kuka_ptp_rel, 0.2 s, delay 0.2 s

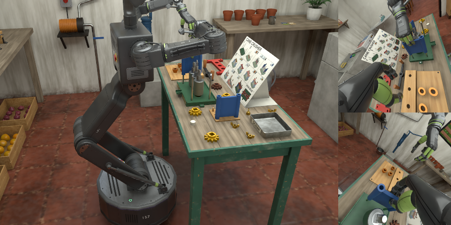R joints 102 17 -93 102 100 -51 4, 388 103 999, -2 0 -100, 14 99 -1, 6, tips 15 35 124, 23 56 125, 7 57 125, -10 43 56, -22 41 51. L joints 115 75 -98 96 122 -77 -40, 439 339 1059, -1 0 -100, -47 88 0, 45, tips 15 -17 124, 24 -77 125, 6 -77 125, -10 -40 66, -21 -39 60. Torso joints 380. Base. Camera -231 -1501 1615, 25 83 -50, 96 -29 0

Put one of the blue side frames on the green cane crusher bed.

R: PTP_REL {A1 -1.26, A2 -0.21, A3 -2.12, A4 0.19, A5 -2.06, A6 2.19, A7 0.49}
R: GRIP(0.0)
L: PTP_REL {A1 0.06, A2 -0.01, A3 0.03, A4 0.02, A5 0.00, A6 -0.05, A7 0.06}
L: GRIP(45.3)
